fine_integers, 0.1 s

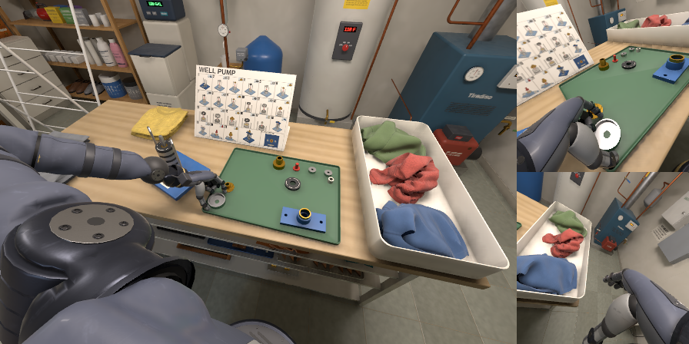R 516 -325 274, 0 0 -100, 100 0 0, 96, tips 15 -12 123, 21 106 124, 4 106 125, -13 107 122, -28 104 102. L 356 397 24, 1 -38 -93, -100 -2 0, 45, tips 15 -5 124, 15 -88 126, 6 -43 74, -10 -40 66, -22 -39 59. Base. Head 36 47. Camera 115 47 584, 55 40 -73, 59 -81 0
51643,-32507,27376,-22194,-22217,6,9600,1494,-1202,12307,2112,10564,12424,395,10632,12533,-1255,10667,12163,-2815,10435,10223,35559,39667,2352,20311,-19911,3933,4507,1535,-532,12421,1532,-8762,12554,647,-4315,7387,-976,-4037,6602,-2164,-3923,5928,0,0,0,6272,8216

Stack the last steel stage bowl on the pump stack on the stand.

51640,-32521,27376,-22196,-22208,1,9600,1492,-1200,12307,2112,10562,12425,393,10631,12533,-1256,10666,12164,-2816,10434,10224,35529,39614,2102,20317,-19917,3926,4503,1532,-541,12422,1534,-8766,12552,648,-4331,7335,-977,-4040,6616,-2148,-3922,5931,3,0,-3,6256,8216
